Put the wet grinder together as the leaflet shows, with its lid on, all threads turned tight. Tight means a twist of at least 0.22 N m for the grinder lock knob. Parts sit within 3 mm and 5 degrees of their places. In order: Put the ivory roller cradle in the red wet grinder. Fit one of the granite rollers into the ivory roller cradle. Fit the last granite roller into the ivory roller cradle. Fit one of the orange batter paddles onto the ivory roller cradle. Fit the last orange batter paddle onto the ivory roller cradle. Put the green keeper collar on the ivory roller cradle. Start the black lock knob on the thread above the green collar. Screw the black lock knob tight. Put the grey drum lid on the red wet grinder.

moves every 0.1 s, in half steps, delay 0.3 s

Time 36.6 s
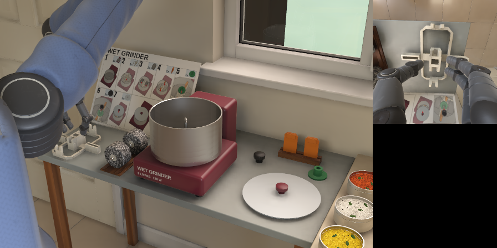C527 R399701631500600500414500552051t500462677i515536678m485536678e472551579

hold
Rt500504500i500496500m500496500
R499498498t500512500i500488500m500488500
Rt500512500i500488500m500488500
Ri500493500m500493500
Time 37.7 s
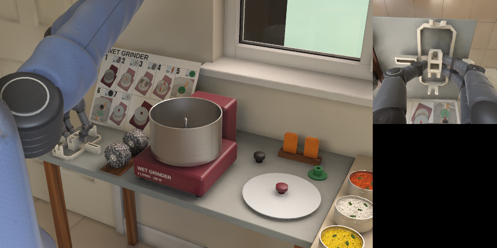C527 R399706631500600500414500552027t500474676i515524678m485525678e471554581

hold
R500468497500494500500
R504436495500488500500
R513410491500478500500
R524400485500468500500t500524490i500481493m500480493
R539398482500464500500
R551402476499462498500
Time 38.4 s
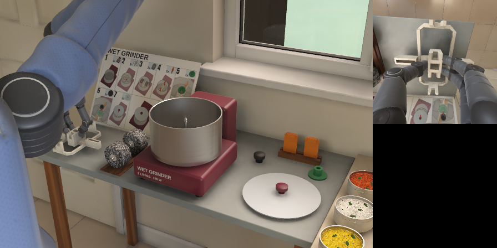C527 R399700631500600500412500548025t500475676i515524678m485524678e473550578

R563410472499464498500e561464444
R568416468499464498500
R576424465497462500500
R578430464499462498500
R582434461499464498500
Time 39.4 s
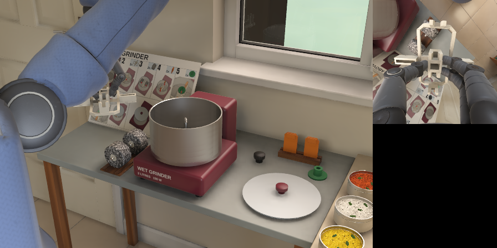C527 R432657616499600501402499483025t500475676i515524678m485524678e507531544

R576466465499470498500
R576468465498470497500e527480439
R576472465498472497500e503440429
R582472461500470497500e487414416
R593474455500466497500e499434412
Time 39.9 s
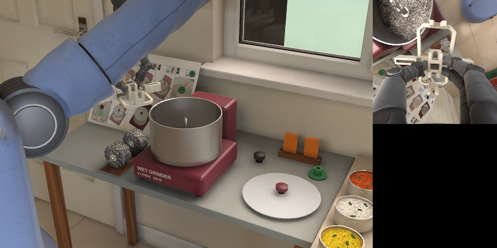C527 R455647607498600500412499453025t500475676i515524678m485524678e526536526

R601480455499464498500e518470418
R602492457500464500500e524490426
R594508460500464500500
R579520463499468498500
R550532474499476498500
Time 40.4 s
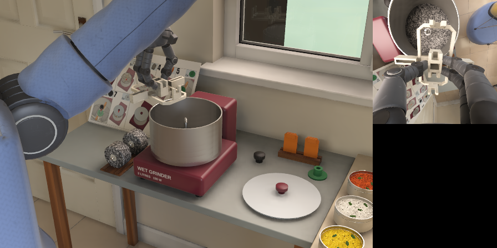C527 R478641596500600500430500429025t500475676i515524678m485524678e528521503

R524538485500484497500
R508526494500492497500
hold
hold
hold
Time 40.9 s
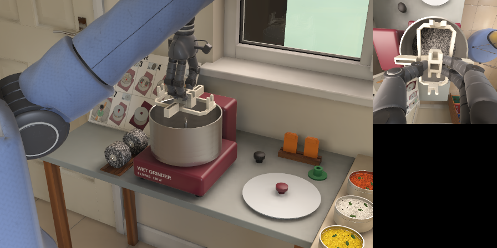C527 R496648589499600500450500413025t500475676i515524678m485524678e533522492

hold
R496518501
R494542502
R496554501500498500500
R498554497
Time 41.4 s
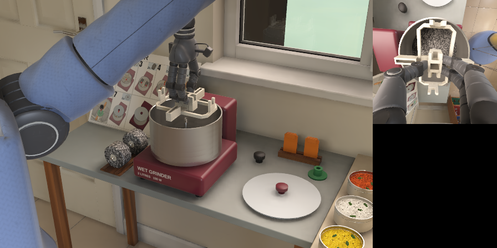C527 R497650589500600500451500413025t500475676i515524678m485524678e533522492

R497554495
R498548497
R499528496
R500504497
hold
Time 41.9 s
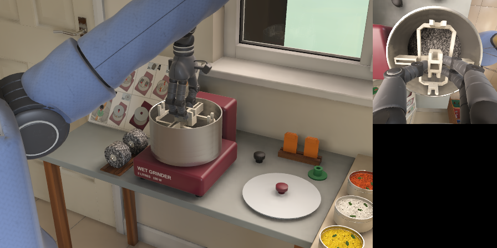C527 R496664589500600499452500412025t500475676i515524678m485524678e536530498

hold
R499496498
R499502498t500523491m500481493
R499506498
R499508498
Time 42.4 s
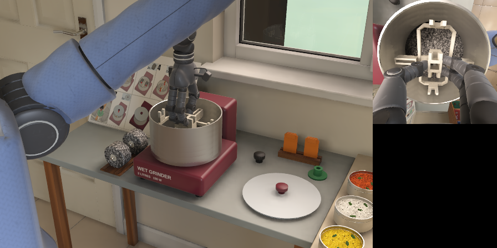C527 R496668589500600500452500412025t500475676i515524678m485524678e537532500

R499506498
R499506498
R500506497
R499508496
R498508497499500498500
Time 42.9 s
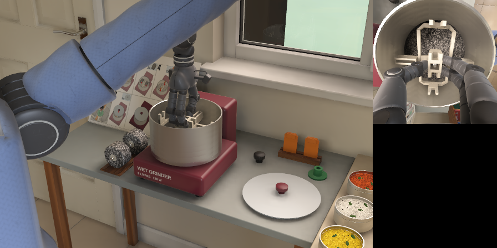C527 R496671589500600500452500412025t500475676i515524678m485524678e537534501

R499506498
R499506498
R499508498
R499508496
R499508496
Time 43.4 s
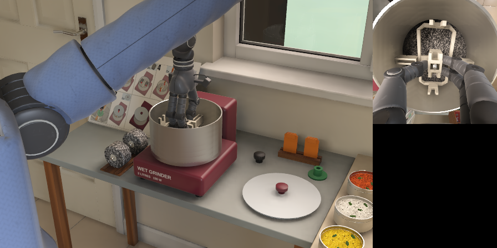C527 R496674589501600499452499412025t500475676i515524678m485524678e538536503

R499506498
R499506498
R498508497
R498508497
R499506498
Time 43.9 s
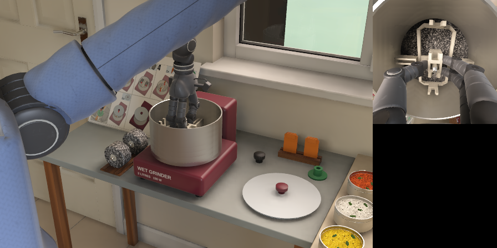C527 R496677589501600499452499412025t500475676i515524678m485524678e538537504

R499506498
R499506498
R499506498
hold
R499496498
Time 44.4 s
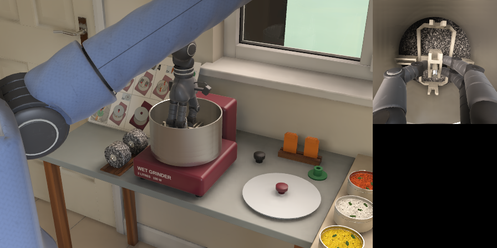C527 R496680589501600499452499412025t500475676i515524678m485524678e539539505

hold
hold
R498496497
hold
hold
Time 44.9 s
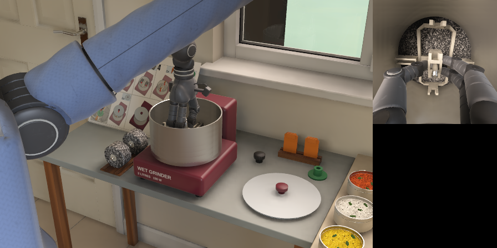C527 R496681589501600499452499412025t500475676i515524678m485524678e539540505

Rt500512496i500490497m500490497
Rt500499500i500499500m500499500
Rt500499500i500501500m500501500
Rt500498500i500503500m500503500
Rt500497500i500504500m500504500
Rt500494500i500507500m500507500
Rt500494500
hold
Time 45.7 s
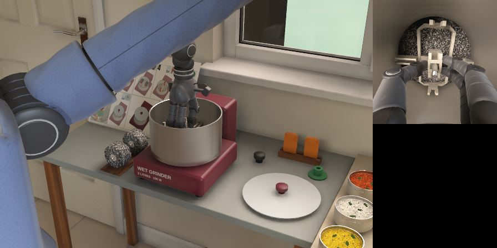C527 R496681589501600499452500412031t500472676i515526678m485526678e539540505

hold
hold
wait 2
R499472498501504502500
R497448500502508503500t500495501i500505500m500505500
R490434503505518504500t500487501i500513500m500513500
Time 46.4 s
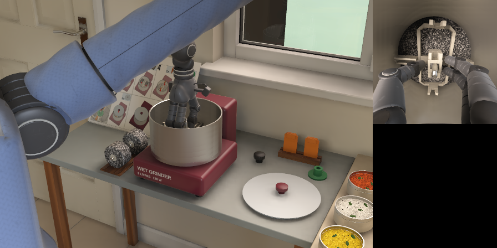C527 R496681589501600499452499412044t500466676i515533678m485532678e539540505

R482436506507528507500t500479500i500521500m500521500
R475440513509534509500t500478500i500522500m500522500
R470446517510536507500
R462452520509534506500t500493500
R457454523509534506500
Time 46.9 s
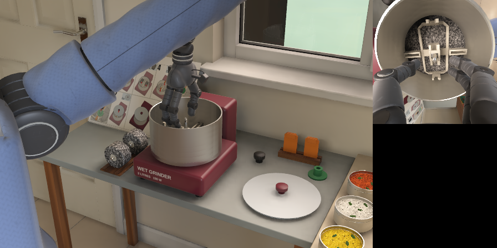C527 R493667591497600504438501421075t500450677i515548679m485548678e539535498

R454458525512534506500
R451464525513534505500
R450468526512536503500
R448474527512534503500
R445480530512534503500
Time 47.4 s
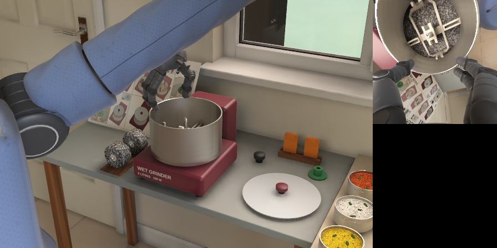C527 R483655598494599515416503446096t500440677i515559678m485559678e541536495

R443486531514534502500
R443496531513534501500e484512556
R445504530513534501500e480512561
R451512525512530499500e487528564
R460518519512526499500e486530559
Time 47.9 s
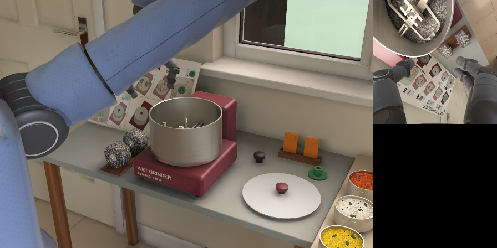C527 R469650607499596527403506476096t500440677i515559678m485559678e540540503

R466522517510524500500
R470526514509524499500
R472530513510524497500
R475536510510524497500e450478553
R480540507510526497500e432456553
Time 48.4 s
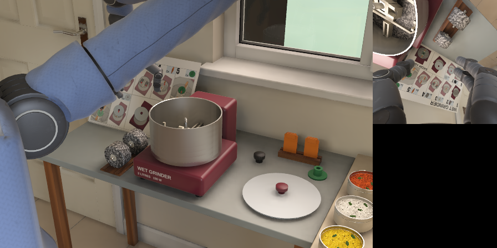C527 R458655614508593535400507504096t500440677i515559678m485559678e533542520

R484544504509526496500e425462561
R485546503509526496500e431482565
R490548503509528496500
R493554500509526496500
R494560499508524497500
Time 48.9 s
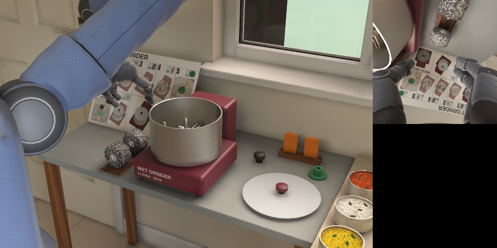C527 R452667617521590539405510529096t500440677i515559678m485559678e515532536

R498560497505518497500
R499554496
R499538496
R500514497
hold
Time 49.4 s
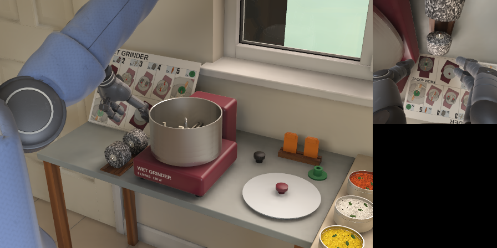C527 R451684617533586539413511549096t500440677i515559678m485559678e497533555

hold
hold
R497522500
R499548498
R499560498
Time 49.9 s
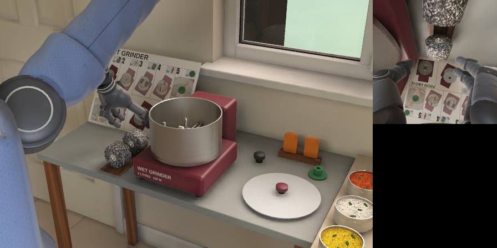C527 R451687617532586539413511548096t500440677i515559678m485559678e495536558

R498556497501500502500
R499546496
R499534496
R498518497
hold
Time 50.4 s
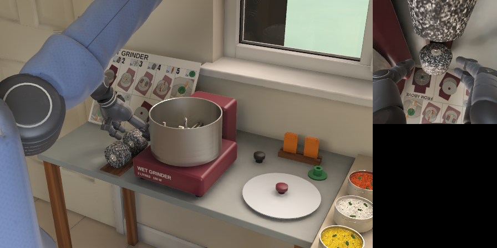C527 R451701618532586539413511549096t500440677i515559678m485559678e492543564

hold
Rt500505500i500496500m500496500
Rt500513500i500488500m500488500
Rm500488500
Ri500488500m500488500
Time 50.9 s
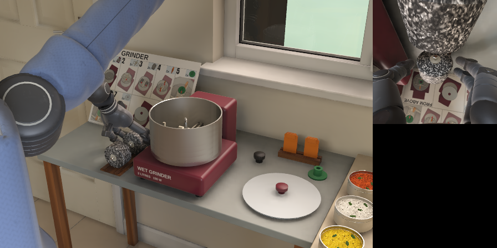C527 R451705617532586539413510549096t500440677i515559678m485559678e491546567

Rt500501500i500499500m500499500
Rt500512498i500493499m500493499
Rt500524496i500485498m500485498
Rt500529494i500480497m500480497
Rm500480497
Rt500531493i500475496m500475496
hold
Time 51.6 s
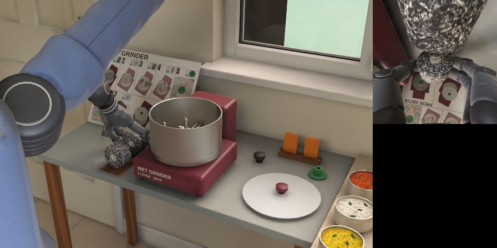C527 R451705617532586539413510549073t500452677i515548678m485548678e491546567

Rm500476496
Ri500476496
R499492498
R499470498
R499440498
R498408497
R497390495502500499500
R498396494502490499500
R503412493499478498500e575492434
R507426495499472498500
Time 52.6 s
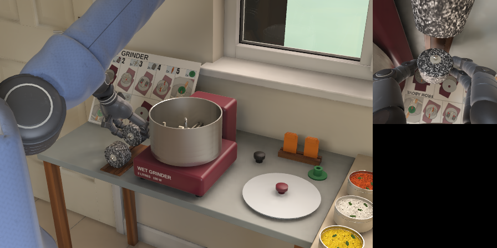C527 R451694618532586539413510548072t500452677i515547678m485547678e495540561

R508436494500472500500
R505440494502474499500
R506442491502474499500
R507444490502476499500e562518436
R510448490500478500500e545498436
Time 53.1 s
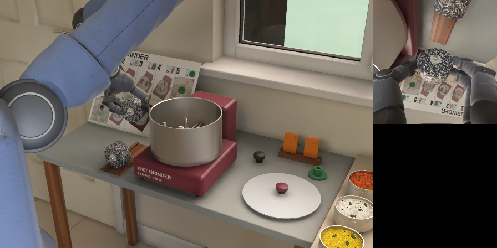C527 R452672617524586544405510531072t500452677i515547678m485547678e513536542

R512450489500478500500e530476432
R512450486500476500500e524466426
R514448485500476500500e518462423
R521446485500476500500e514454413
R526444481500474500500e508448405
